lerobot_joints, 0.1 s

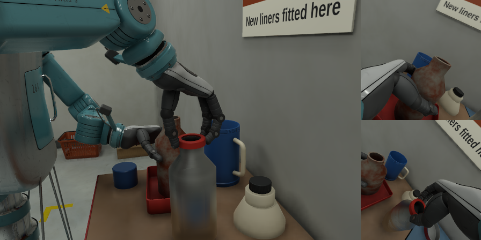R joints 103 89 -95 127 70 -59 34, 438 -357 214, 0 0 -100, 98 17 0, 41, tips 15 17 124, 21 73 125, 4 74 125. L joints 41 0 -85 95 -37 -76 156, 449 -163 115, 54 -77 -34, -82 -57 0, 87, tips 15 6 124, 22 -96 125, 5 -97 125. Torso joints 306. Base. Camera 299 -812 379, 25 93 -27, 96 -27 -4
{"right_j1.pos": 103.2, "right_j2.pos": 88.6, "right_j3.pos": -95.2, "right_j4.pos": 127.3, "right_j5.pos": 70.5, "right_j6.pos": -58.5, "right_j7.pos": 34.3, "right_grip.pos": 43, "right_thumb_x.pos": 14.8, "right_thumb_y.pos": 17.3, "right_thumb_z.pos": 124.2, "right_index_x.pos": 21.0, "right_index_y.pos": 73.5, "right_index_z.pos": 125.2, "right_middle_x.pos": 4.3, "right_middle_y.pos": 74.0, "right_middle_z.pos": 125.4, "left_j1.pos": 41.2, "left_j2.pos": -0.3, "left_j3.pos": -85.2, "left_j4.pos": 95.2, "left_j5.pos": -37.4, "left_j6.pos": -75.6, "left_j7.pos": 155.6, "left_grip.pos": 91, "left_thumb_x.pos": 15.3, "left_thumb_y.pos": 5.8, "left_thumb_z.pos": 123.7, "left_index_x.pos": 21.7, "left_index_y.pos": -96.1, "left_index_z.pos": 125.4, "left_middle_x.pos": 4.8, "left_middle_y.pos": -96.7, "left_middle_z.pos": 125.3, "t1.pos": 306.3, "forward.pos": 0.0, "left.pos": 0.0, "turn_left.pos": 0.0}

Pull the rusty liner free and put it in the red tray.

{"right_j1.pos": 105.2, "right_j2.pos": 87.8, "right_j3.pos": -92.5, "right_j4.pos": 126.8, "right_j5.pos": 74.0, "right_j6.pos": -62.0, "right_j7.pos": 33.0, "right_grip.pos": 28, "right_thumb_x.pos": 18.1, "right_thumb_y.pos": 57.3, "right_thumb_z.pos": 110.3, "right_index_x.pos": 20.4, "right_index_y.pos": 47.8, "right_index_z.pos": 117.3, "right_middle_x.pos": 5.3, "right_middle_y.pos": 58.1, "right_middle_z.pos": 120.5, "left_j1.pos": 41.0, "left_j2.pos": 0.4, "left_j3.pos": -85.2, "left_j4.pos": 96.2, "left_j5.pos": -37.5, "left_j6.pos": -75.8, "left_j7.pos": 155.4, "left_grip.pos": 100, "left_thumb_x.pos": 15.3, "left_thumb_y.pos": 19.1, "left_thumb_z.pos": 119.7, "left_index_x.pos": 21.2, "left_index_y.pos": -110.8, "left_index_z.pos": 121.5, "left_middle_x.pos": 4.8, "left_middle_y.pos": -111.6, "left_middle_z.pos": 122.3, "t1.pos": 306.4, "forward.pos": 0.0, "left.pos": 0.0, "turn_left.pos": 0.0}
